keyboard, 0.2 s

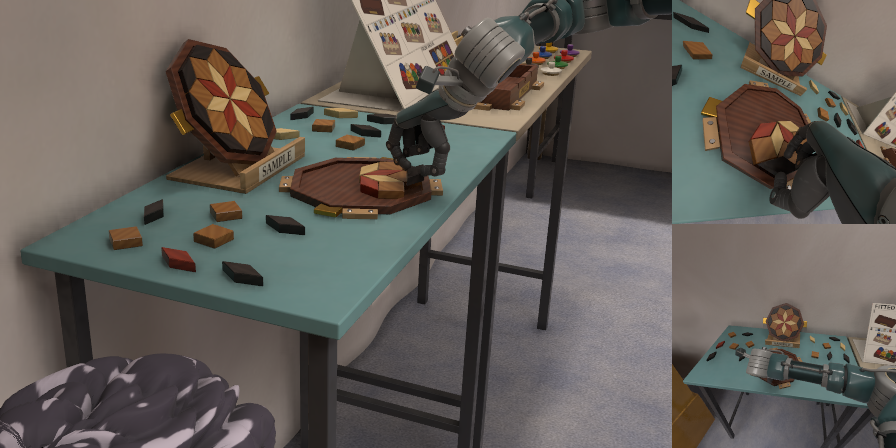R 123 443 1239, -1 100 -2, -68 1 73, 12, tips 17 27 107, 18 64 108, 7 45 63, -10 42 56, -22 42 51. Base. Camera 479, 0 39 92, 100 -1 0

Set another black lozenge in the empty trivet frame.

> a1 f7 e1 x12
